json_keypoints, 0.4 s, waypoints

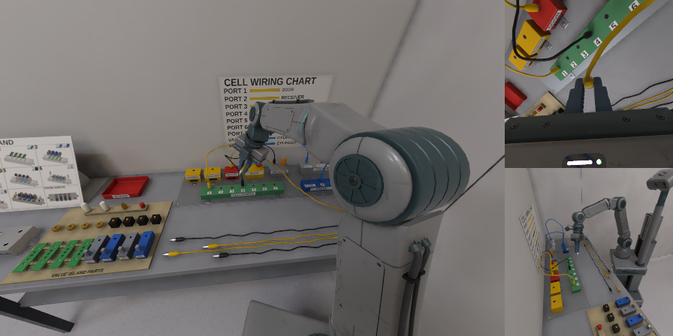R 489 330 194, 6 33 -94, -31 -89 -33, 13. Base. Head 14 37. Camera 8 172 579, 77 20 -61, 25 -97 0
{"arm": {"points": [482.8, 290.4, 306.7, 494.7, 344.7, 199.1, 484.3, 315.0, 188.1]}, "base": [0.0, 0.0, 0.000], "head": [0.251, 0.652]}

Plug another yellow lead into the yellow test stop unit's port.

{"arm": {"points": [537.2, 307.1, 307.1, 572.6, 343.3, 197.9, 573.1, 323.8, 193.4]}, "base": [-0.1, 0.0, 0.000], "head": [0.250, 0.653]}
